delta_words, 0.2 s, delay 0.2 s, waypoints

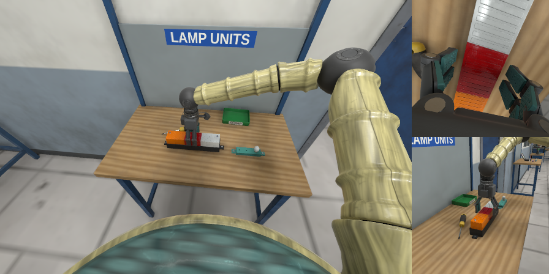R -65 584 544, 0 100 1, -10 1 -99, 84. Camera 656, 0 73 68, 100 0 0

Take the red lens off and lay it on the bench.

R left 1 down 7 near 1 tipaway 0
